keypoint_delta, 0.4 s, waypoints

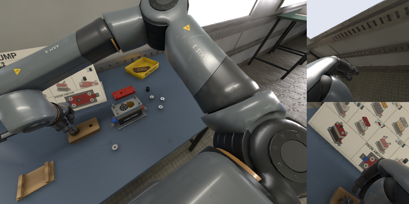R -326 387 226, 1 100 0, -51 0 86, 18, tips 17 29 124, 25 64 125, 6 64 125, -13 40 66. L -620 275 -150, -1 100 0, 97 1 -23, 96, tips 17 13 122, 29 -106 123, 6 -107 125, -18 -107 121. Base. Camera 1286, 0 74 67, 100 0 0

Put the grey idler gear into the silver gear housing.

R500509499496500502501500495t500500499i501501500m500500500r500500500 L500500500 B500500500
